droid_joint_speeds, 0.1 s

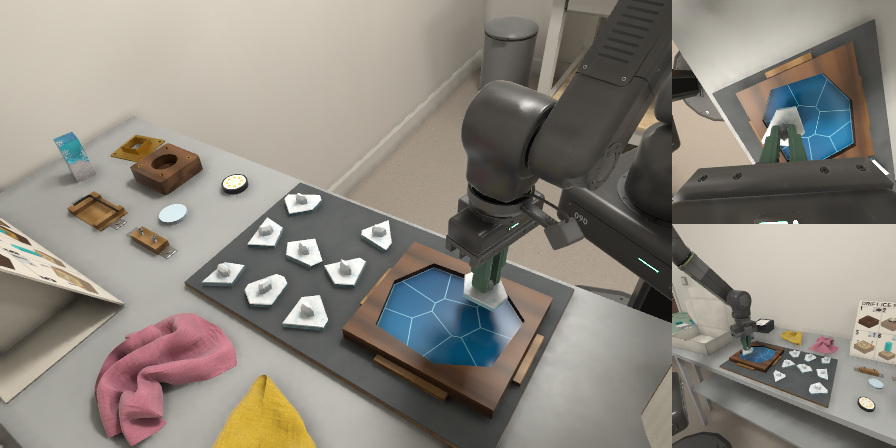R joints -11 31 105 -1 44 -86, 456 13 880, 0 -1 -100, 99 14 0, 11. Torso joints 421. Base. Camera 787 331 1386, -29 -68 -67, -88 47 -10

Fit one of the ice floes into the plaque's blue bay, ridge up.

[-0.21, 0.09, 0.09, -0.06, -0.18, -0.10, 1.00, 0.000, 0.000, 0.000, 0.00]
